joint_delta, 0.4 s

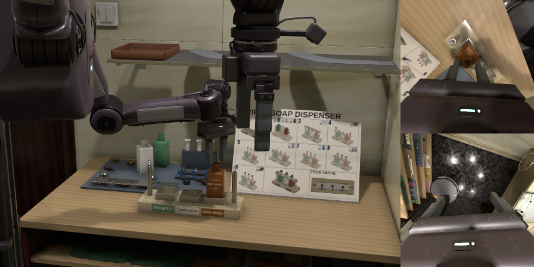R joints 0 135 -5 104 -71 42 109, 391 -471 493, 0 0 -100, 0 -100 0, 110. L joints 14 17 -7 87 63 -110 58, 483 348 174, 0 1 -100, -89 -45 0, 39. Torso joints 883. Base. Camera 195 -1261 721, 14 95 -28, 99 -15 1

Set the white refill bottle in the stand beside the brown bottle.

L456523575548459482598500 B500500500
